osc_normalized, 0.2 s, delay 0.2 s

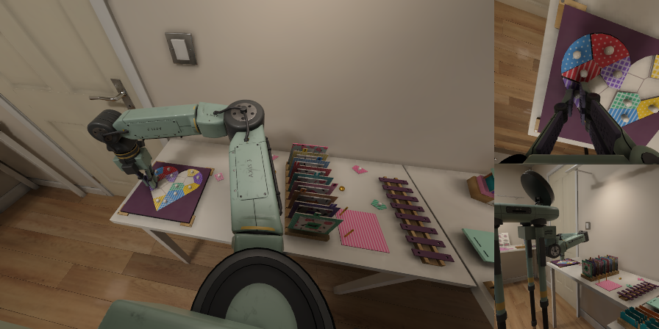R 532 437 36, 0 0 -100, 30 -95 0, 9. Base. Head 10 48. Camera 234 14 539, 66 12 -74, 17 -98 0

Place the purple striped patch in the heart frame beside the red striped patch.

[0.003, 0.003, -0.011, 0.000, 0.000, 0.000, 0.90, 0.000, 0.000, 0.000, 0.000, 0.000]
